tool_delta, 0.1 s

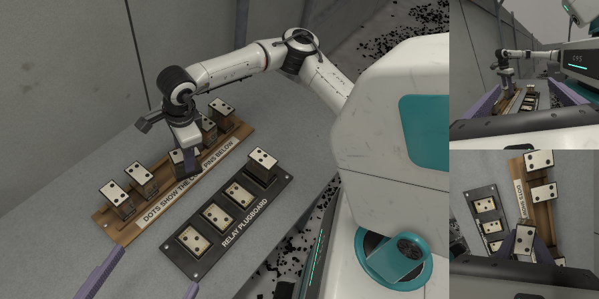R -82 732 493, 0 100 1, -45 0 89, 44. L -99 556 160, 43 7 90, 90 -5 -43, 128. Base. Camera 878, 2 81 58, 100 -2 0

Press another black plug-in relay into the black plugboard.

R510473497500500457490 L500500500 B500500500
